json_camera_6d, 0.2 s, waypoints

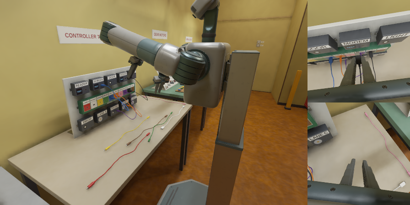R 33 -95 1388, -21 66 73, 91 -14 38, 23. L -186 -204 1222, -44 72 53, 48 -31 82, 17. Base. Camera 564, 1 -94 -35
{"right": {"position": [0.033, -0.095, 1.388], "rotation": [-0.350, -0.742, 0.572, 0.914, -0.135, 0.383], "gripper": 0.023}, "left": {"position": [-0.186, -0.204, 1.222], "rotation": [-0.756, -0.619, 0.212, 0.481, -0.306, 0.822], "gripper": 0.017}, "base": [0.000, 0.000, 0.000]}

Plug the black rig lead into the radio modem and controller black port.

{"right": {"position": [0.081, -0.059, 1.434], "rotation": [-0.172, -0.764, 0.622, 0.980, -0.068, 0.187], "gripper": 0.023}, "left": {"position": [-0.182, -0.207, 1.242], "rotation": [-0.766, -0.610, 0.203, 0.464, -0.306, 0.831], "gripper": 0.000}, "base": [0.000, 0.000, 0.000]}
